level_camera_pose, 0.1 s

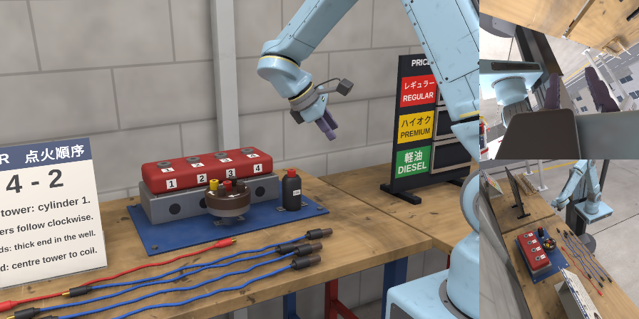R 191 223 897, 57 82 7, 28 -28 92, 37. Base. Camera 489, -1 29 96, 100 4 0
R548556474557582507528472592037 B500500500

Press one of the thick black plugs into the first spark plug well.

R546570473566574511508479597037
